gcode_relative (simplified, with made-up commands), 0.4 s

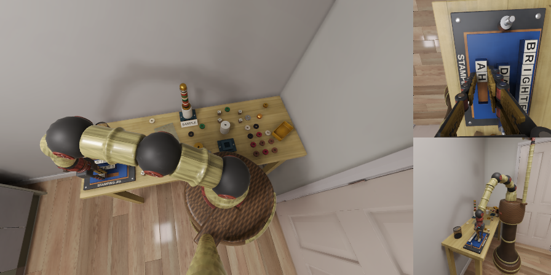R 641 325 60, 0 -1 -100, 76 -66 0, 21. Camera 19 148 1070, 26 -35 -90, -79 -62 1

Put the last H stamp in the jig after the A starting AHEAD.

G91 G1 X0.3 Y0.3 Z0.0 A-0.1 B0.0 C-0.2 S36.4
